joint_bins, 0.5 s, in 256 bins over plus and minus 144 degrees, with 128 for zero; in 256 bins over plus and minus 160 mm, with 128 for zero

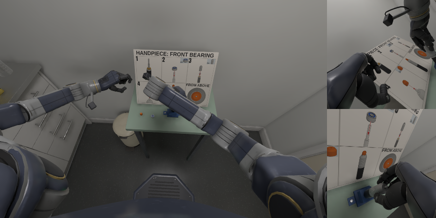R joints -4 44 -57 78 -2 -112 98, 500 -28 116, 0 -1 -100, 66 -75 1, 20, tips 15 30 124, 21 64 125, 4 65 125, -12 60 122, -28 62 109. L joints 61 73 -119 67 14 49 53, 559 202 162, 37 -60 -71, -37 60 -71, 16, tips 17 -25 106, 17 -69 108, 6 -43 75, -10 -40 66, -22 -39 59. Torso joints 697. Base. Head 3 58. Camera 103 6 693, 52 2 -85, 5 -100 0

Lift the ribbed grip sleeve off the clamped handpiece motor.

153 124 114 143 141 156 82 13 129 133 127 127 126 128 128 126 127 128 127 128 128 127 128 128 128 128 128 128 128 128 43 128 128 128 128 128 128 128 128 128 128 128 128 128 128 128 127 128 128 128 128 128
